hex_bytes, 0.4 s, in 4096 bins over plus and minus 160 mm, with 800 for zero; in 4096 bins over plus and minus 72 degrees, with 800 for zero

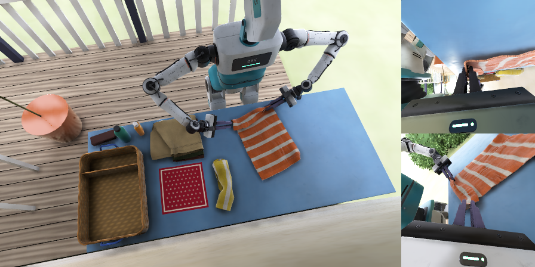R 136 1227 549, 81 52 28, -14 62 -77, 13. L 391 1271 682, -82 50 -29, 34 0 -94, 7. Base. Camera 1296, -3 93 37, 100 3 0

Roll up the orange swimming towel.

80D7F37DE80E80A64FE5E800800800800800800F4F800800800
